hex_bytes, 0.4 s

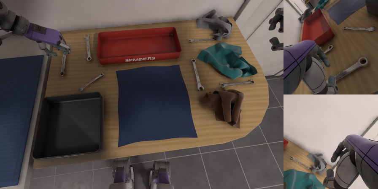R 363 290 312, -4 91 42, -9 -42 90, 9, tips 17 30 106, 18 64 108, 6 43 75, -10 40 66. L -337 464 387, 1 100 0, -99 1 -15, 13, tips 17 -27 107, 18 -66 108, 6 -43 75, -10 -40 66. Base. Head 0 66. Camera 494, 0 91 41, 100 0 0

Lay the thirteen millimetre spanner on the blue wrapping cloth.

8017F4805800800800E778008008008008008008008008008008008007F78037FF80581181ADDD800800800800800800800800800800800800800800800800800
